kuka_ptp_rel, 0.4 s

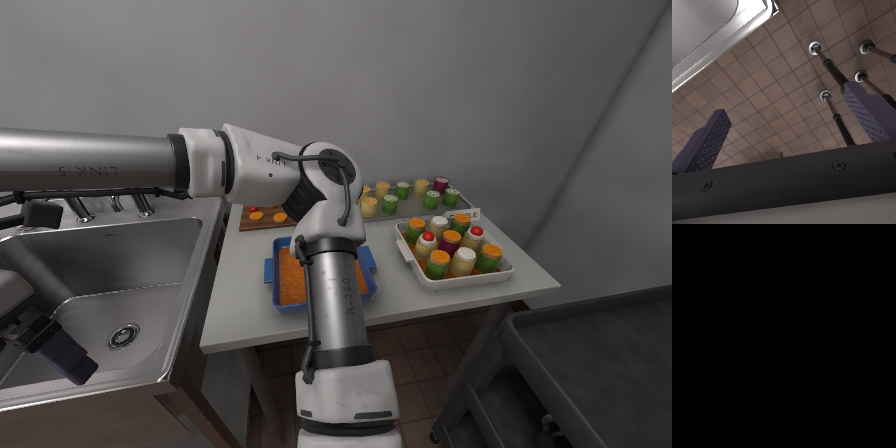R joints -9 113 -60 114 -56 105 -46, 339 349 242, 0 0 -100, 0 -100 0, 110. Torso joints 595. Base. Head 9 37. Camera 256 14 521, 79 13 -60, 16 -99 0

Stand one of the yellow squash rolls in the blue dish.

PTP_REL {A1 -0.10, A2 0.11, A3 0.01, A4 0.00, A5 0.06, A6 -0.01, A7 0.12}
SET_base({forward 109.6, left 4.8, turn_left -5.58})
